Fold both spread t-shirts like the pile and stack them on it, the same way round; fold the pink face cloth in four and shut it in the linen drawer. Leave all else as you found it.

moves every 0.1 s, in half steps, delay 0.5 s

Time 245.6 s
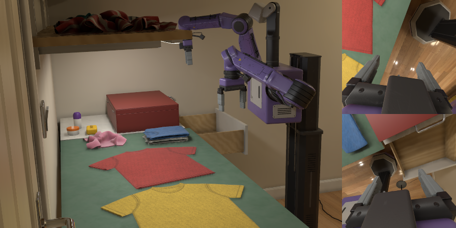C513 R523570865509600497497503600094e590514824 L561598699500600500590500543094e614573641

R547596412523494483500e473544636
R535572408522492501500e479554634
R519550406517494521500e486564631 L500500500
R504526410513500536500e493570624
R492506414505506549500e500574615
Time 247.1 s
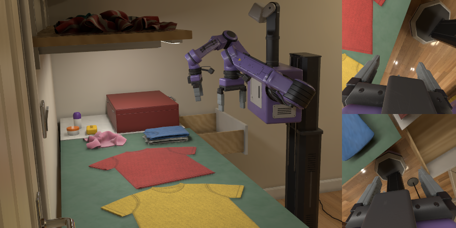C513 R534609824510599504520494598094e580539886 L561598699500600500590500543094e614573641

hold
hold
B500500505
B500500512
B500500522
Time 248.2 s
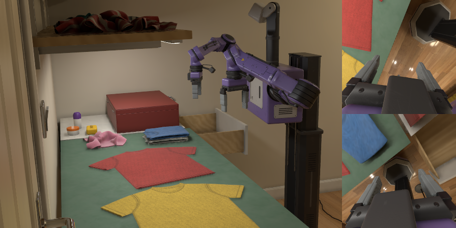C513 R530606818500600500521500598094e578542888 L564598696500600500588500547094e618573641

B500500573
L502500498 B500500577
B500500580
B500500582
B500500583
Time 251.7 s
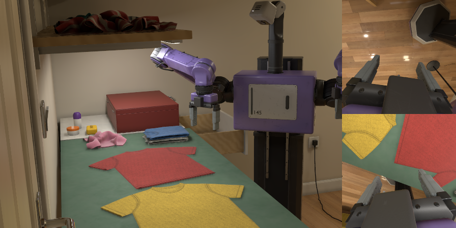C513 R529606657500600500424500565094e490542733 L652599629500600501501499600094e728573655

L498500500 B500500464
R496502499 B500500453
B500500443
R499498504500502500500 L498498502 B500500435
R499498504 B500500429
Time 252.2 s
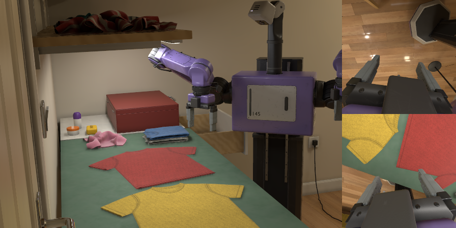C513 R526606655500600500425500566094e488542727 L648598625500600500503500600094e724573646

B500500424
L498500500500502500500 B500500422
B500500421
B500500422
B500500425
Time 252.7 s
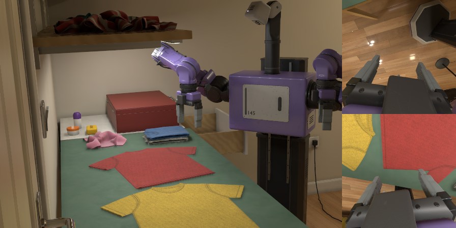C513 R512606676500600500443500582094e492542757 L625598619500600500525500597094e703573622

B500500430
B500500437
B500500445
B500500455
L502500498 B500500465
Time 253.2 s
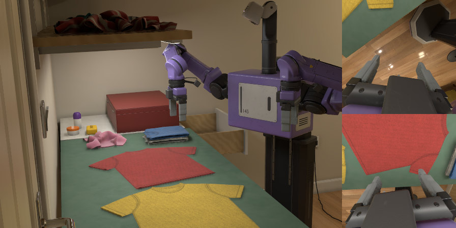C513 R503606706500600500468500595094e507542789 L594598619500600500552500585094e671573600

R500500498 B500500477
B500500490
R501500496500498500500 L502500498500498500500
hold
hold
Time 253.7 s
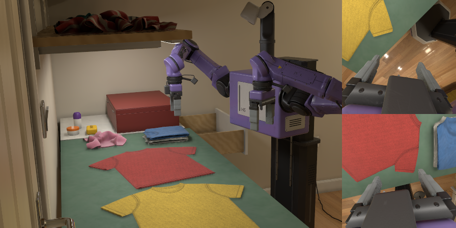C513 R502606727500600500487500599094e522542808 L575598624500600500568500574094e647573591

hold
hold
R500498500 L500498500
R500486500e500488500 L500488500e500488500
R500470500e500470500 L500470500e500470500
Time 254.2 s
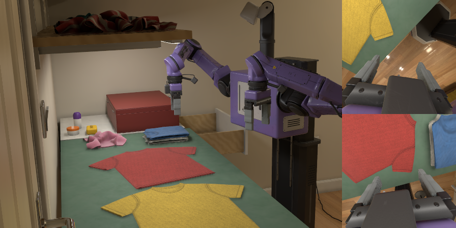C513 R502606729500600500488500599094e523542809 L574598625500600500569500573094e644573590

R500452500e500452500 L500450500e500452500
R500436500e502440500 L500436500e498440500
R502432500e504438501 L500430500e498436500
R500434500e504440501 L500434500e498440500
R500442500e502444500 L500442500e500444500
R500446500e500446500 L500446500e500446500
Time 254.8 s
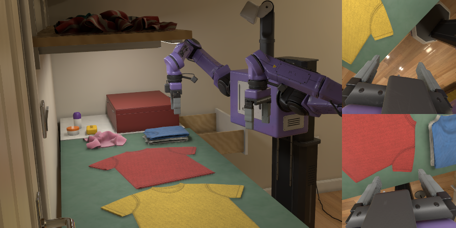C513 R502603728500600500488500599094e523539809 L574596625500600500568500573094e644569590

R500448500e500446500 L500448500e500446500
R500454500e498448500 L500454500e502450500
R500468500e496460501 L502468500e504462501
hold
hold
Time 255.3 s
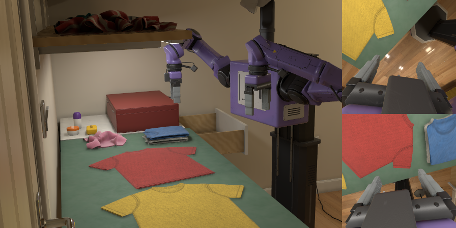C513 R502590728500600500488500599094e524527809 L574583625500600500568500573094e644557590

hold
hold
R507518505500502500495e493516507 L479510521500490500495
R515536508500504500490e486532514 L460522543500478500490
R518554513500508500500e483538518 L443534561500468500500
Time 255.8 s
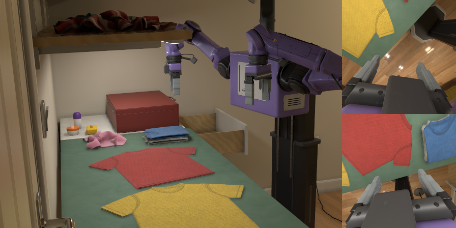C513 R502584728500600500488500599094e523520809 L574576625500600500568500573094e645551590

R520564515500508500493e487536518 L436542570500464500495
R522568515500510500500 L434550572500460500500
R524572513500510500494 L434556572502458502494
R527574512500510500500 L436562570502456502500
R527576512500510500493 L436570570502454502494
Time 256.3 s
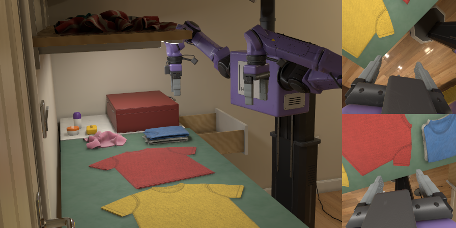C513 R503586729500600500489500599084e522522810 L572577627500600500565500576084e642549590

R526580514498510500500e487532508 L436578568502454502500e399486512
R524582513498510500494e485534506 L439584564500452502494e397496514
R525582511498510500500e483532504 L441588560502452502500
R525582511500510500493e482528496 L446592557502452502493
R525582510500510500500 L449596549502452502500
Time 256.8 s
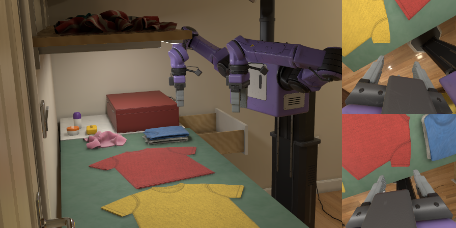C513 R507599732500600501495499600071e520528812 L559587641501600500542500591073e625540590

R525584510500512500493 L453600546502452502495
R525582510500510502500 L456602540500452502500
R523582507498510500500e474524480 L461602535500452502495e426534526
R521580507498508500500e473526478 L466602530500454502500e436540525
R520578505498508500500e473528476 L470602524502458502500e442546522
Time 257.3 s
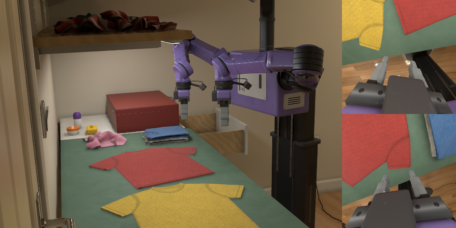C513 R512616734500600500502500600051e517533813 L547603653501600500511500599054e604538593

R520574505e473528474 L473606518502466502500e449550521
R520572505500504500500e474528472 L476608515502474502500e453556518
R518568504500504500500 L480610511500480502500e461560517
R516562504 L484604510500484502500e468558516
R510544501 L491576505
